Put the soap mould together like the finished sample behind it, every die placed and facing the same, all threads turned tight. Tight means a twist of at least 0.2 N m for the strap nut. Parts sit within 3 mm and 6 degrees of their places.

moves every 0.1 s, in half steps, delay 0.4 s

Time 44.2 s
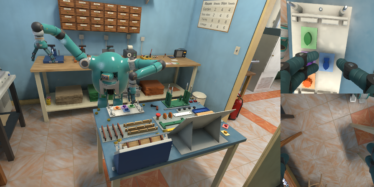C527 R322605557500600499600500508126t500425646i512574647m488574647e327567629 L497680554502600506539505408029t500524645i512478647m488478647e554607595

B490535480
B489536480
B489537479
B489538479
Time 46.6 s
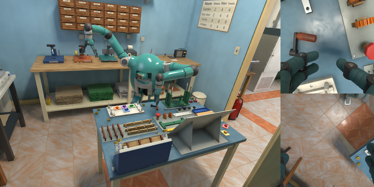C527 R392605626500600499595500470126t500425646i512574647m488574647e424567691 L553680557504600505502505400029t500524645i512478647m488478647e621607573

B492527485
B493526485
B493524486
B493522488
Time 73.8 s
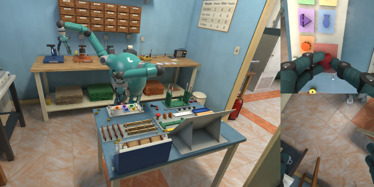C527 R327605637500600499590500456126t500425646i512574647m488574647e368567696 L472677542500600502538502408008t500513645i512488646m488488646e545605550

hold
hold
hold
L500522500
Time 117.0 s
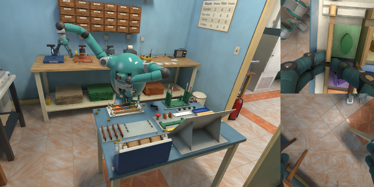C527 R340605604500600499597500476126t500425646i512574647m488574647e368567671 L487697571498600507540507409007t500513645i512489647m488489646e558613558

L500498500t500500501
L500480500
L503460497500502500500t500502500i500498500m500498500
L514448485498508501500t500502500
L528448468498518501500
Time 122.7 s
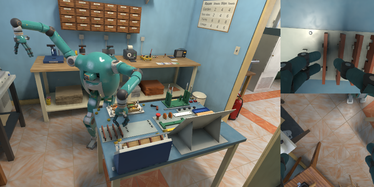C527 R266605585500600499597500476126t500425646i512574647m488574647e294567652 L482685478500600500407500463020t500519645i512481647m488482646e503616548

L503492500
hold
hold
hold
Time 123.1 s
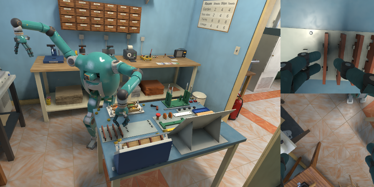C527 R266605585500600499597500476126t500425646i512574647m488574647e294567652 L482685478500600500407500463020t500519645i512481647m488482646e503616548

L500524503
L501548504
L501554502
L501546502t500496500i500504500m500504500
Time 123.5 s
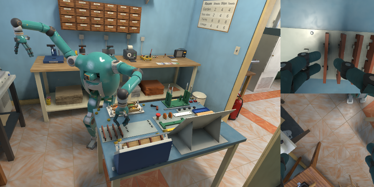C527 R266605585500600499597500476126t500425646i512574647m488574647e294567652 L482684478500600500407500463020t500519645i512481647m488482646e503616548

L501536502t500495500i500505500
L500528500t500495500i500505500m500505500
Lt500495500i500505500m500505500
L500504500t500495500i500505500m500505500
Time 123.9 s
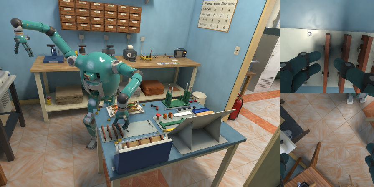C527 R266605585500600499597500476126t500425646i512574647m488574647e294567652 L482693478500600500407500463020t500519645i512481647m488482646e504619548

Lt500495500i500505500m500505500
Lt500495500i500505500m500505500
Lt500496499i500503499m500503499
Lt500489494i500509496m500508496
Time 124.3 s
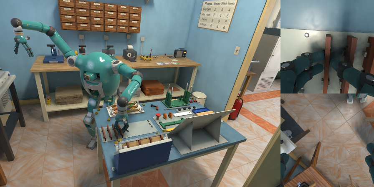C527 R266605585500600499597500476126t500425646i512574647m488574647e294567652 L482698478500600500407500463008t500512645i512488647m488488647e503622548

Lt500481490i500515493m500514493
Lt500480488i500516492m500516492
L500498500t500480489i500517492m500516492
L500480500m500516493
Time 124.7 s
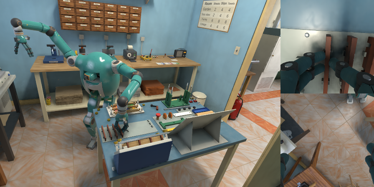C527 R266605585500600499597500476126t500425646i512574647m488574647e294567652 L482698478500600500407500463005t500511646i512489647m488489647e503622548

L500458500
L497430505
L493416519
L482436555
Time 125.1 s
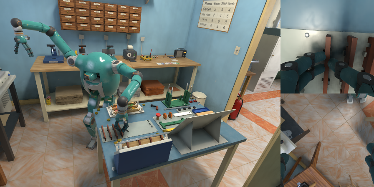C527 R266605585500600499597500476126t500425646i512574647m488574647e294567652 L482698479500600500407500463002t500509645i512490647m488490646e503622548

L472468593500500497500
L465488609
L463498614502500499500e543472553
L463502614503500497500
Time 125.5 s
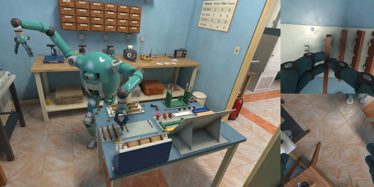C527 R266605585500600499597500476126t500425646i512574647m488574647e294567652 L480682484500600500407500463002t500509645i512490647m488490646e508614553

L463502614
L463504616504500499500
L463502614
L467508603503500497500
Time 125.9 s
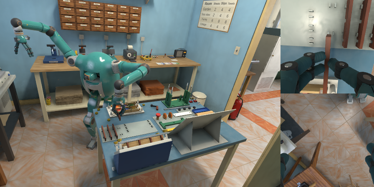C527 R266605585500600499597500476126t500425646i512574647m488574647e294567652 L474680506502600499407502463002t500509645i512490647m488490646e517609562

L472516587
L483528554
L493534522
L497524505
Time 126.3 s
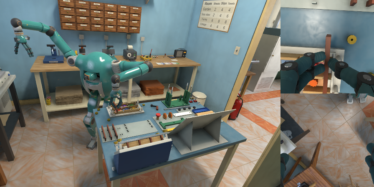C527 R266605585500600499597500476126t500425646i512574647m488574647e294566652 L466680530504600500407504463002t500509645i512490647m488490646e523606571

hold
L500502500
hold
hold
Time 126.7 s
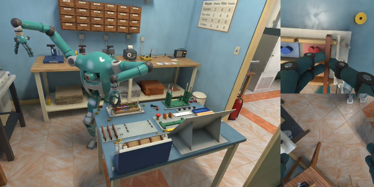C527 R266605585500600499597500476126t500425646i512574647m488574647e294566652 L463686540505600501407505463002t500509645i512490647m488490646e524607572

hold
L498504501503498503500
L498510501505498503500
L500516503
L500520503
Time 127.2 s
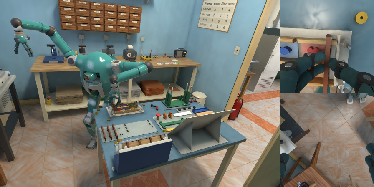C527 R266605585500600499597500476126t500425646i512574647m488574647e294566652 L463687540505600501407505463002t500509645i512490647m488490646e524608572

L500520500
L500520500
L500520500
L500518500
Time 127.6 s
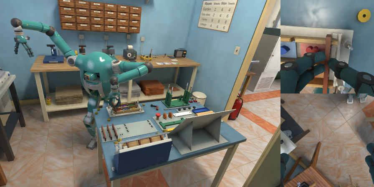C527 R266605585500600499597500476126t500425646i512574647m488574647e294566652 L462689541504600504408505462002t500509645i512490647m488490646e524608571

L500516500
L500514500
hold
Lt500482491i500517492m500517492
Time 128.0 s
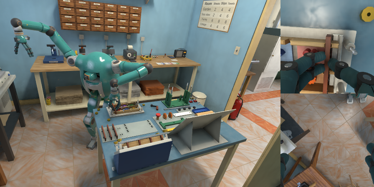C527 R266605585500600499597500476126t500425646i512574647m488574647e294566652 L462694541504600504407505462002t500509645i512490647m488490646e523610570

hold
hold
L500502500
L500498500t500486493i500513494m500513494
Lt500495498i500505498m500504498
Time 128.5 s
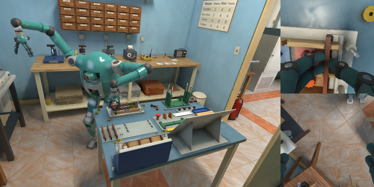C527 R266605585500600499597500476126t500425646i512574647m488574647e294566652 L462695541504600503408505462002t500509645i512490646m488490646e523611569

Lt500501500i500499500m500499500
Lt500502500i500498500m500498500
Lt500503500i500497500m500497500
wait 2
Lt500501500i500499500
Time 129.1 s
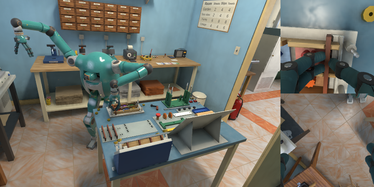C527 R266605585500600499597500476126t500425646i512574647m488574647e294566652 L462695541504600503408505462004t500511645i512490647m488489646e523611569

L500496500t500502500i500499500
L500480500
L500458500t500505500i500496500m500496500
L502438493t500505500i500495500m500495500
L504428478
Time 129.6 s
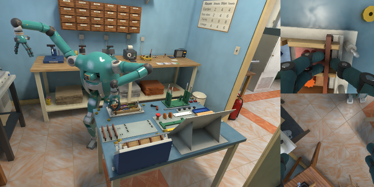C527 R266605585500600499597500476126t500425646i512574647m488574647e294566652 L462695541504600504408505462010t500514645i512487647m488486646e523610569

L509450440498500501500e493486495
L514482403e481500472
L517498388498500501500e472508458
L520500385e471512457
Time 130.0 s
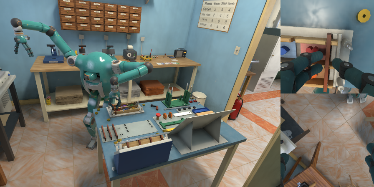C527 R266605585500600499597500476126t500425646i512574647m488574647e294566652 L463685540503600503407504462018t500518645i512483647m488483646e524607572

L520500385e466514455
L518502386496502501500e460516450
L517500385e454514450
L517500385
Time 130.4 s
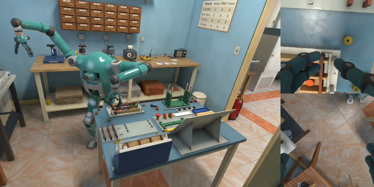C527 R266605585500600499597500476126t500425646i512574647m488574647e294567652 L466680519502600503407503462021t500520645i512481647m488481646e519608564

L517502388497500500500
L516504396496500501500
L511518430
L507528465
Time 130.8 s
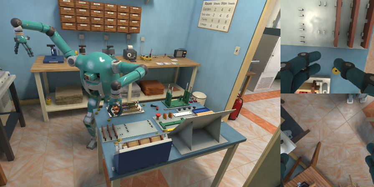C527 R266605585499600499597500476126t500425646i512574647m488574647e294567652 L470680494501600502407501463021t500520645i512481647m488481646e508612553

L504522486
hold
hold
hold
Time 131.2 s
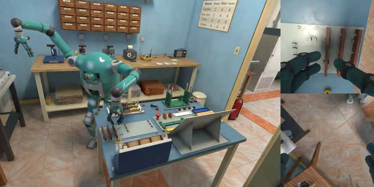C527 R266605585499600499597500476126t500425646i512574647m488574647e294567652 L472681476500600501407500463021t500520645i512481647m488481646e498616545

L501524502
L503546503500498500500
L501554504
L501546502t500496500i500504500m500504500
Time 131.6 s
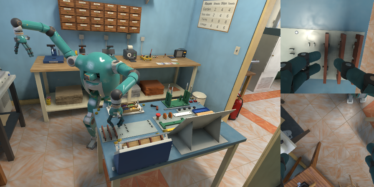C527 R266605585500600499597500476126t500425646i512574647m488574647e294567652 L473684474500600500407500463021t500520645i512481647m488481646e497618544

L501536502i500505500m500505500
L500526500t500495500i500505500
L500516500t500495500i500505500m500505500
Lt500496500i500505500m500505500
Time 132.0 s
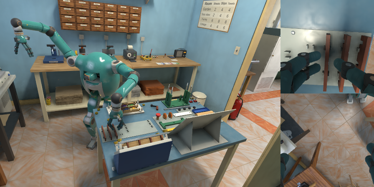C527 R266605585500600499597500476126t500425646i512574647m488574647e294567652 L473693475500600500407500462021t500520645i512481647m488481646e497622544

Lt500496500i500505500m500505500
Lt500496500i500506500m500505500
Lt500501500i500506500m500505500
Lt500493497i500506498m500505498
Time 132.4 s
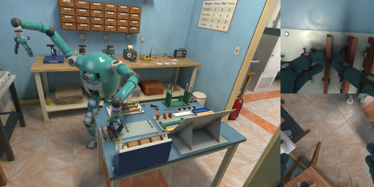C527 R266605585500600499597500476126t500425646i512574647m488574647e294567652 L473698475500600500407500462011t500515645i512486647m488486647e497624544

Lt500485492i500511494m500511494
Lt500477488i500514492m500514492
L498496501t500479489
L498480501i500515493
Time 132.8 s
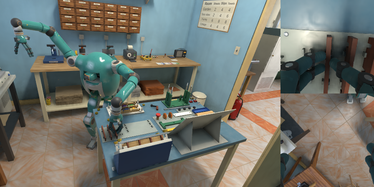C527 R266605585500600499597500476126t500425646i512574647m488574647e294567652 L473698475500600500407500462005t500513646i512491648m488491647e497624544

L500458500m500515493
L502430506
L509416519
L524436556e554452541
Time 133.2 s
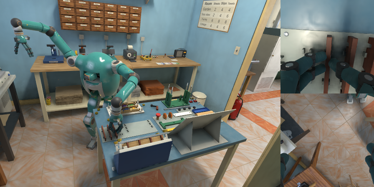C527 R266605585500600499597500476126t500425646i512574647m488574647e294567652 L473697475500600500407500462002t500510645i512491646m488491646e497623544

L540470589
L548490607
L549500611503500500500
L547500610504500499500
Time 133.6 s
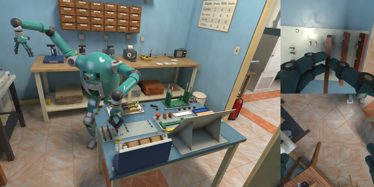C527 R266605585500600499597500476126t500425646i512574647m488574647e294567652 L474684477500600500407500462002t500510645i512491646m488491646e500617546

L547502610
L549502611502500499500
L550500610502500499500
L549500608
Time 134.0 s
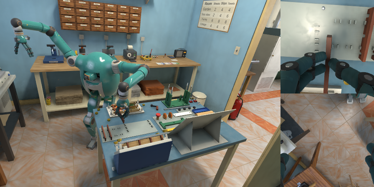C527 R266605585500600499597500476126t500425646i512574647m488574647e294567652 L485680501501600500407501462002t500510645i512491646m488491646e522609568

L547500610503500497500
L547500610e520484612
L548502607e513490616
L544506600503500500500e502490609
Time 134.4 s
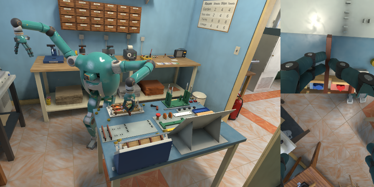C527 R266605585500600499597500476126t500425646i512574647m488574647e294567652 L494680523502600500407502462002t500510645i512491646m488491646e530605585

L538512586e493488593
L523524554e495494552
L511534522
L504524505
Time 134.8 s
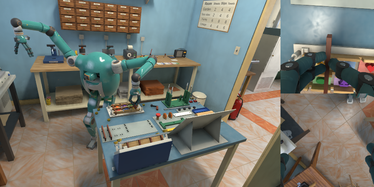C527 R266605585500600499597500476126t500425646i512574647m488574647e294567652 L506680550503600501407503462002t500510645i512491646m488491646e534600616

L500508500
L500500500
hold
hold
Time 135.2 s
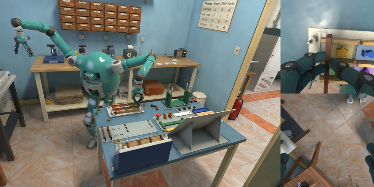C527 R266605585500600499597500476126t500425646i512574647m488574647e294567652 L510686560503600502407504462002t500510645i512491646m488491646e534599623

Lt500481490i500516492
L502500499
L502500499
hold
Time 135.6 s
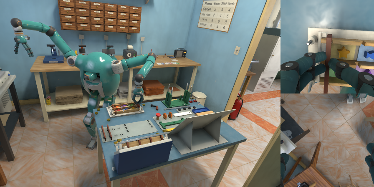C527 R266605585500600499597500476126t500425646i512574647m488574647e294567652 L510686560503600502407504462002t500510645i512491646m488491646e534599623

hold
L498506501499500498500
L495512504
L495518504
L497520500
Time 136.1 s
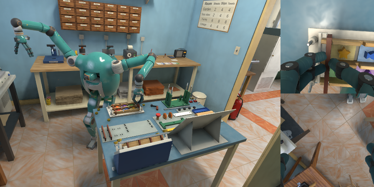C527 R266605585500600499597500476126t500425646i512574647m488574647e294567652 L510686560503600502407504462002t500511645i512491646m488491646e534599622

L500522500
L500520500
L500518500
L500518500
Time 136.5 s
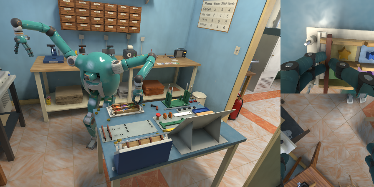C527 R266605585500600499597500476126t500425646i512574647m488574647e294567652 L509690560504600502407504462002t500511645i512491646m488491646e534599621

L500516500
L500514500
hold
hold
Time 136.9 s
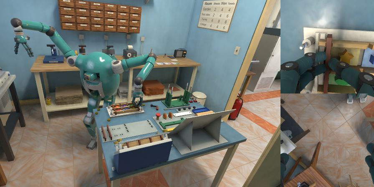C527 R266605585500600499597500476126t500425646i512574647m488574647e294567652 L509694560504600502407504462002t500511645i512491646m488491646e534599619

hold
L500502503
L500498503t500486493i500512494m500511495
Lt500495498i500504498m500504498
Lt500501500i500499500m500499500
